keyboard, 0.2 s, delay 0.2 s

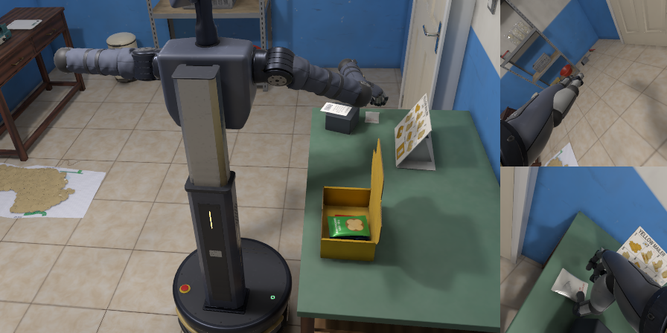R 462 1113 1858, 7 100 -1, 97 -8 -24, 30, tips 15 16 107, 16 78 108, 6 44 74, -10 40 66, -22 40 60. L -396 1005 1948, 3 100 8, -41 9 -91, 30, tips 55 -104 74, 27 -144 96, 4 -153 102, -17 -145 97, -40 -122 85. Base. Camera 1987, -4 60 80, 100 6 0

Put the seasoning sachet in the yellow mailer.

R> a5 f33 e1
